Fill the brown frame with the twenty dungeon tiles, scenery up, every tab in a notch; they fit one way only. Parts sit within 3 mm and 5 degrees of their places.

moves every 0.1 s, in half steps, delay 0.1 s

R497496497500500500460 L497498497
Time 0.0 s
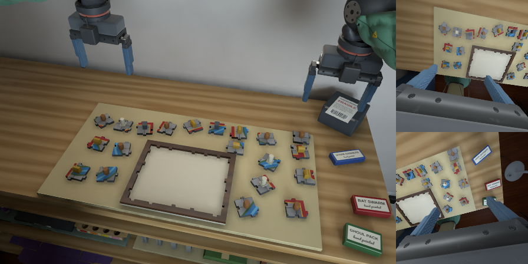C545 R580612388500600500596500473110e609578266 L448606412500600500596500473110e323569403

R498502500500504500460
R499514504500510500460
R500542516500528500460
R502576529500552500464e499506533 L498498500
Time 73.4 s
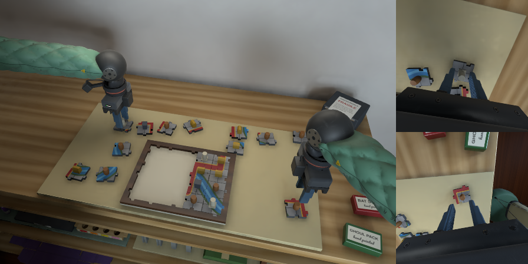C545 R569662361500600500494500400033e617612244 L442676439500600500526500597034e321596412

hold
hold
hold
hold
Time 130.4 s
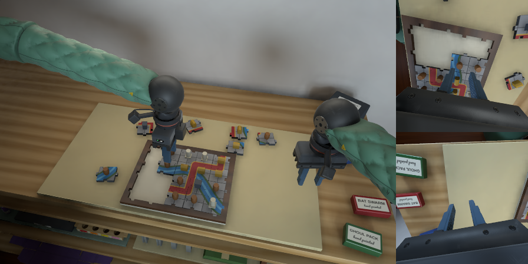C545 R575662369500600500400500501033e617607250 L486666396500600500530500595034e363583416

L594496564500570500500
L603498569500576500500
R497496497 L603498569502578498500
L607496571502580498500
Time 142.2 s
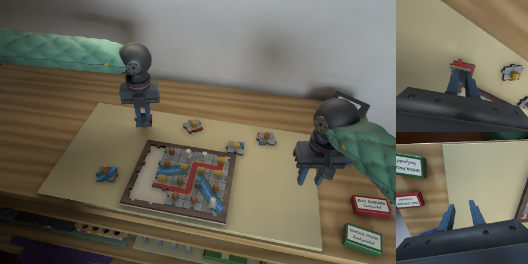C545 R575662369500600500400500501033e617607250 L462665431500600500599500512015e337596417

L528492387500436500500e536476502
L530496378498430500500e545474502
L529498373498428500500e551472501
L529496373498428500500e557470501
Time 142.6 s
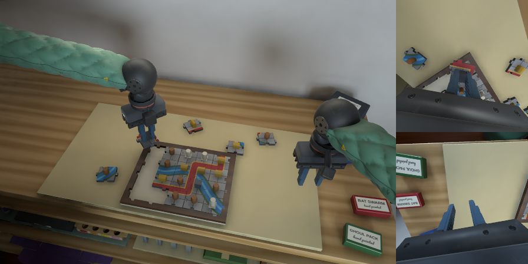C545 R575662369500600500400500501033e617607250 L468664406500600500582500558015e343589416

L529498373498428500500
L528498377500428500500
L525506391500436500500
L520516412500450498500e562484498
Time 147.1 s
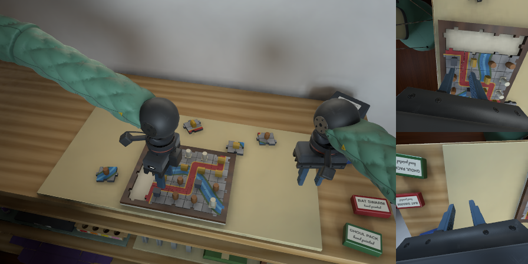C545 R575662369500600500400500501033e617607250 L485666375500600500540500591034e369581415

L606496585502584500500e587542505
L606496585500586498500e589550504
L606496584500584498500e590552500
L602500583502582498500e595552495
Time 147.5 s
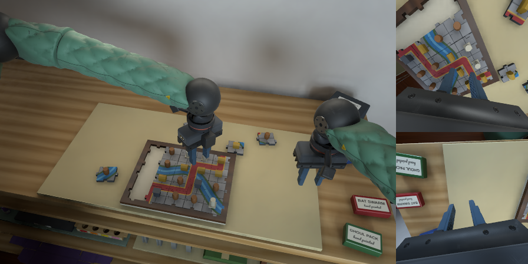C545 R575662370500600500400500501033e617607250 L508666394500600499586501551034e385589417

L597502579502578498500e592548490
L582506566502566498500
L557512546502548498500
L533512526502528498500
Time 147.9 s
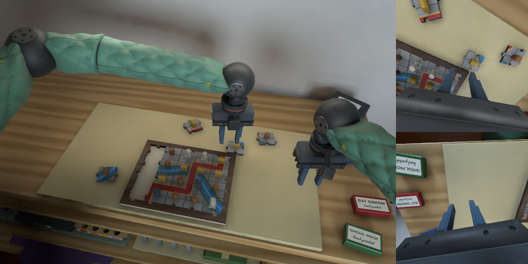C545 R575662370500600500400500501033e617607251 L529667411499600499600501496034e403598415

L512508511
L502502502
L498498500500500498500
hold
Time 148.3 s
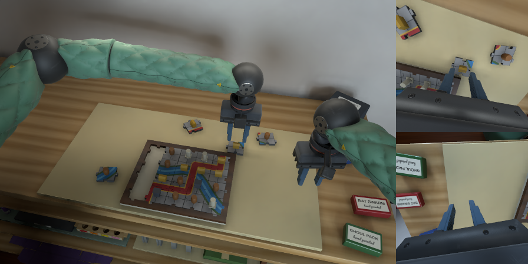C545 R575662369500600500400500501033e617607251 L534669415500600500599500484034e408601414

hold
L498508498
L498520498
L500528498
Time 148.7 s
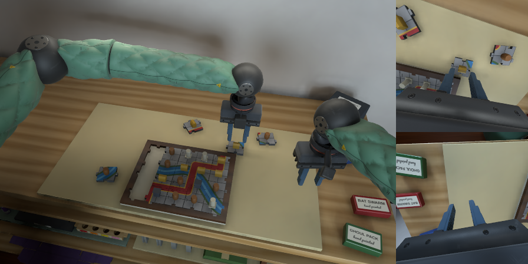C545 R575662369500600500400500501033e617607250 L534670414500600500599500484034e408602414

L500530498
L498524500
L496512499
L496502499
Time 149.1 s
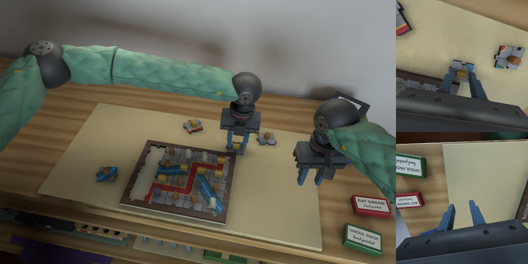C545 R575662370500600500400500501033e617607250 L535677414500600500599500484034e408605415

hold
L498498498500502500466
hold
hold
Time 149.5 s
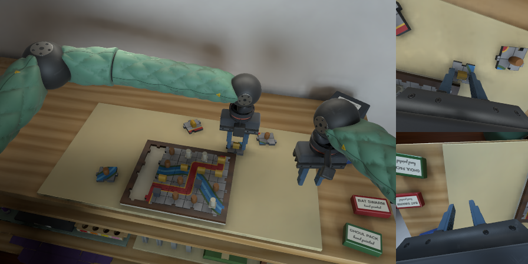C545 R575662369500600500400500501033e617607250 L534678414500600500599500483034e408606415

hold
hold
hold
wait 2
L496478499
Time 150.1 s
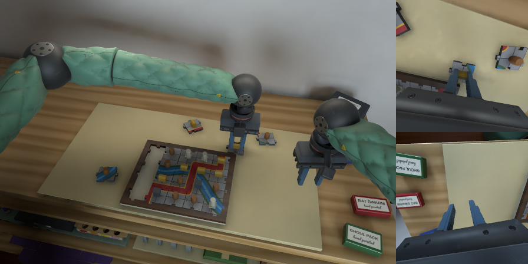C545 R575662369500600500400500501033e617607250 L535678414500600500599500483019e408606415

L496458499500498500500
L492438498500492500500
L484432496500482500500
L468448495500458500500
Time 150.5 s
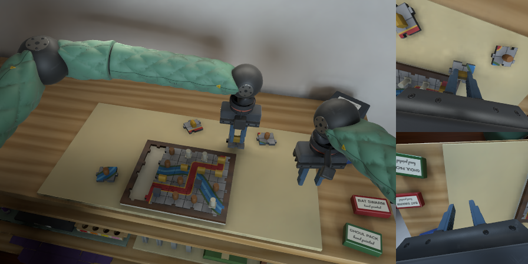C545 R575662369500600500400500501033e617607250 L534668414500600500599500487019e407602414

L452476493500436500500e470476504
L442492495500420500500
L436494492500410500500
L434496491500408500500
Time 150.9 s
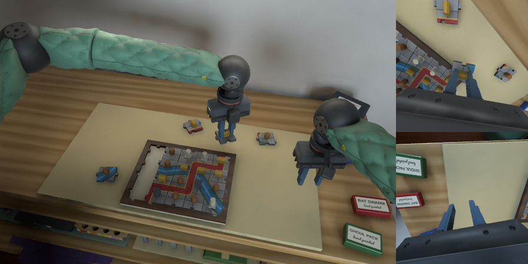C545 R575662369500600500400500501033e617607251 L523664413500600500593500538019e398594415

L434496493500408500500e452478503
L434496493498406500500e452476502
L432496491498404500500
L434498491500406500500
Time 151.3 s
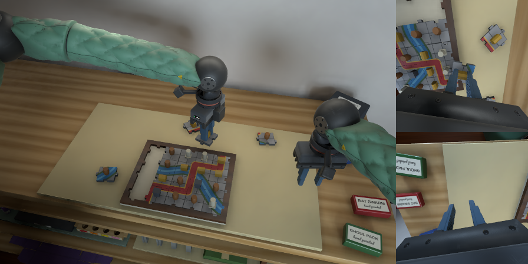C545 R575662369500600500400500501033e617607250 L509664412500600500545500589019e385588416

L434498493500408500500
L434496493500408500500e456474494
L434496493500406502500e457470492
L434496491500406500500e457470490
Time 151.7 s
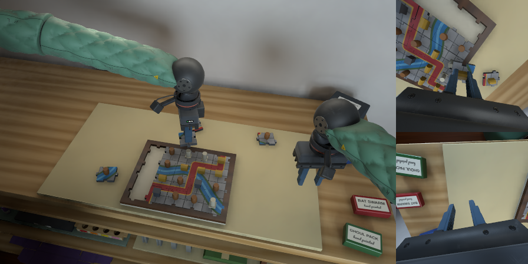C545 R575662370500600500400500501033e617607250 L495664411500600500477500597019e373581415

L434496491500408500500e457472490
L434496491498408500500e458474488
L436498494498410500500e460474487
L444506493500422500500
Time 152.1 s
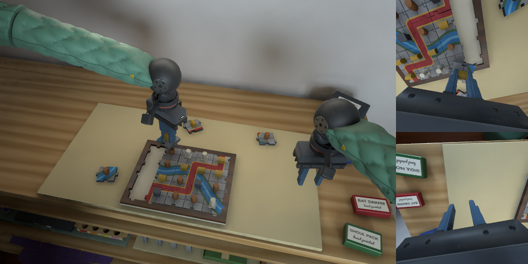C545 R575662369500600500400500501033e617607250 L481664409501600500419500559019e361573412

L456514494500436502500
L472524496500460502500
L484532498500482500500
L492530498500494500500
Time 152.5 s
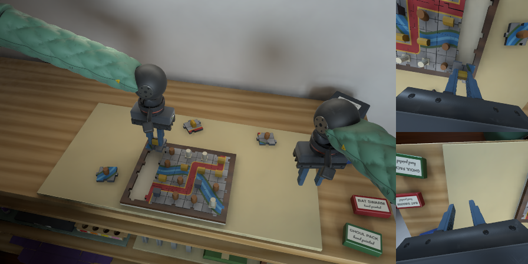C545 R575662369500600500400500501033e617607250 L473668408500600500403500523019e354569410

L496524499
L498512498
L498502498
hold
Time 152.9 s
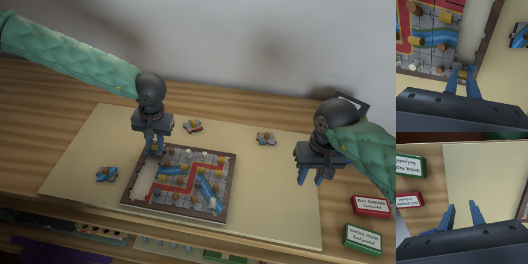C545 R575662370500600500400500501033e617607250 L473673408500600500402500521019e355572411

L498498500
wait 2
L498498500
L498500500500498498500
L498500500
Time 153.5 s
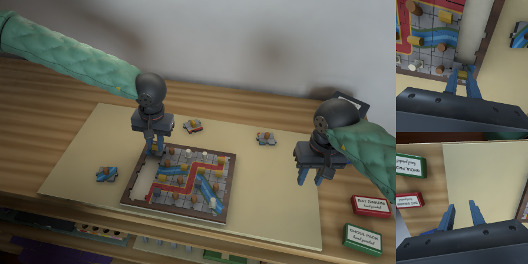C545 R575662369500600500400500501033e617607250 L473674409500600500402500521019e355572412

L496500499
hold
L498498498500502500500
L500498498
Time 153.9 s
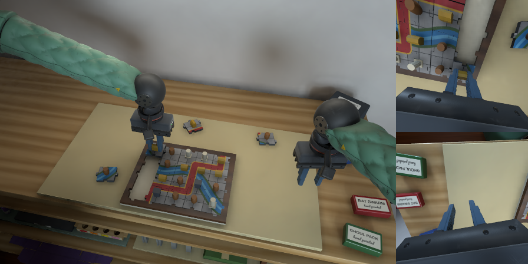C545 R575662369500600500400500501033e617607250 L473674409501600500402501521019e354572412

L500498498500498500500
L500498500
L498500502500502498500
L498502500
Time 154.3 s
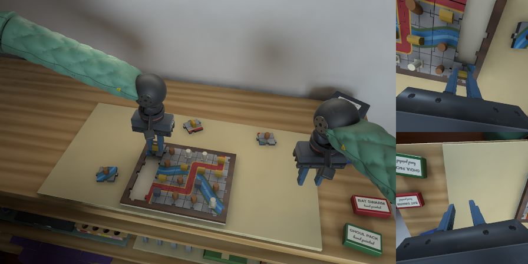C545 R575662369500600500400500501033e617607250 L473674409500600500402500520019e355572412

L498506500502500500500
L498506500
L498506498
hold
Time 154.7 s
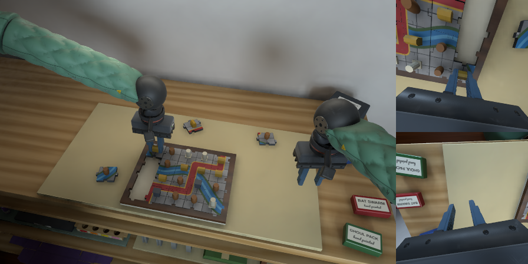C545 R575662369500600500400500501033e617607250 L473676409500600501402500521019e355573412

hold
hold
L498498500500500500510
L498498500500500500509
hold
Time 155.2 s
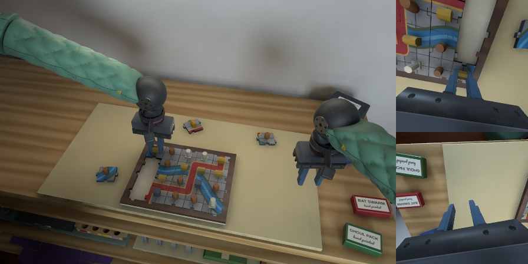C545 R575662369500600500400500501033e617607250 L473676409500600501402500521020e355573412

hold
L497490497500500498506
L497476497
L497460497e501486494
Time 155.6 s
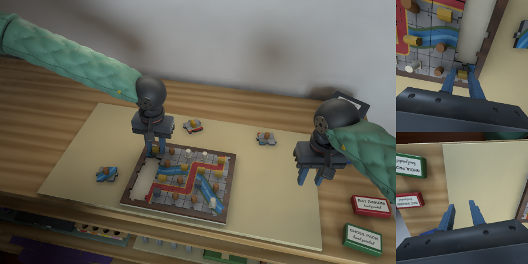C545 R575662370500600500400500501033e617607250 L473675409501600501402500521034e355573412

L497448497e502480492
L484452490500498500500
L462472477500494500500
L433490460500488500500
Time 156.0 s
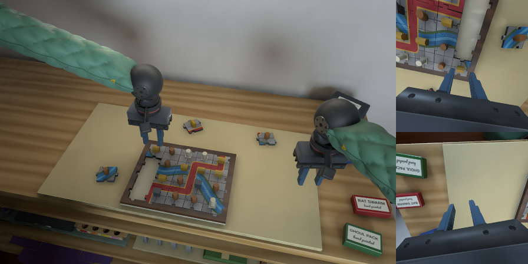C545 R575662369500600500400500501033e617607250 L471666407501600501402500520034e352568410

L406494444498484500500
L394498435498482500500e419490476
L398502436500482502500
L414508446500486502500
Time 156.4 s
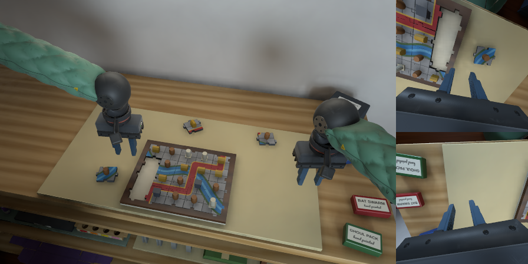C545 R575662369500600500400500501033e617607250 L451666395501600500400501508034e335565405

L439514462500490502500
L464514478498494502500
L484510490
L493504496500498500500
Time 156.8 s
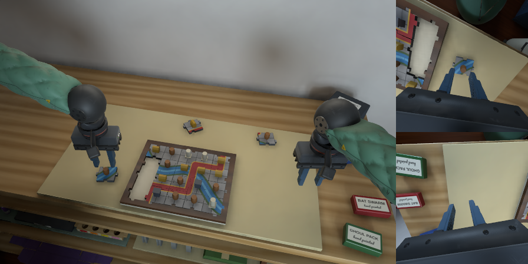C545 R575662369500600500400500501033e617607250 L440669388500600500400500501034e324565401

hold
hold
hold
hold
L498510500
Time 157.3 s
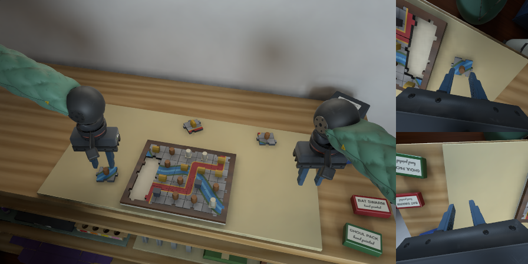C545 R575662369500600500400500501033e617607250 L439669388500600500400500500034e323565401

L498522498
L498530498500502500500e519514515
L498532500
L498524500
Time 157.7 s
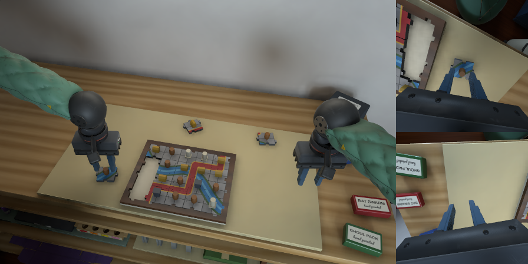C545 R575662370500600500400500501033e617607250 L439674388500600500400500501034e325567403

L498512500
L498504498
hold
hold
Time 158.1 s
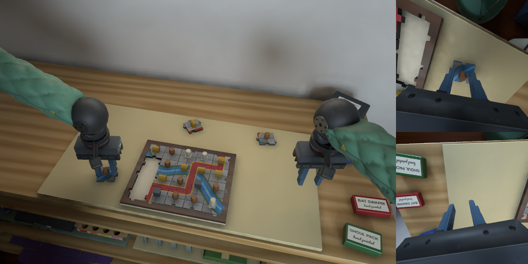C545 R575662369500600500400500501033e617607250 L439678388500600500400500501034e326569404

L498498500500500500466
hold
hold
hold
hold
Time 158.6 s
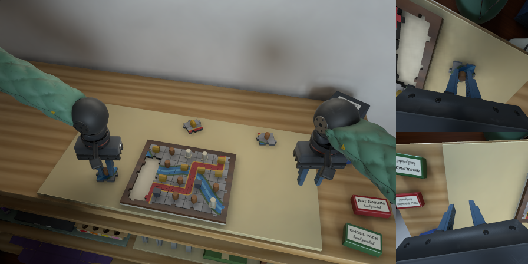C545 R575662369500600500400500501033e617607250 L439678388500600500400500501016e326569404

hold
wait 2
L498480498
L498460498
L502440500500506498500
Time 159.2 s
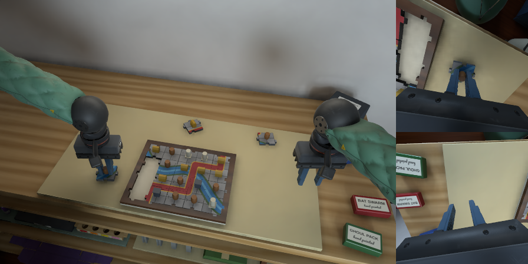C545 R575662370500600500400500501033e617607250 L439675388500600500400500501016e326568404

L508432502500518500500e497478487
L523450505500544500500e520492502
L541476511500570500500e538514521
L552494516500586500500e550530532
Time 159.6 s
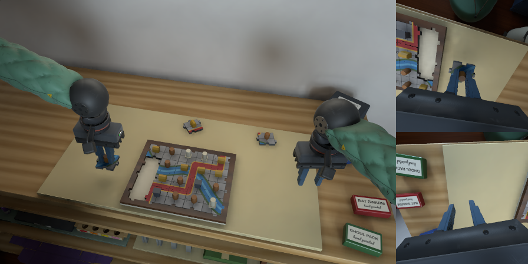C545 R575662369500600500400500501033e617607250 L444664389500600500403500525016e325564401

L556498515500594500500e556534533
L559496513500598498500e556536533
L557496513500598498500e556536531
L554498514500596498500e557536527
